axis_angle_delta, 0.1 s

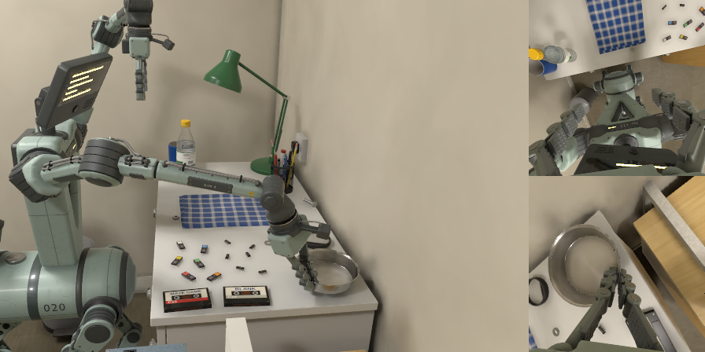R 708 -543 45, 41 7 -91, -67 -66 -34, 4. L 333 -21 345, 0 0 -100, 0 -100 0, 116. Camera 417 -1418 641, 18 91 -36, 98 -18 5

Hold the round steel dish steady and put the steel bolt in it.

right position: 0.0 0.0 2.4; rotation: 0.44 -0.90 -0.02 0.5; gripper: 0.0
left position: 0.0 0.0 0.0
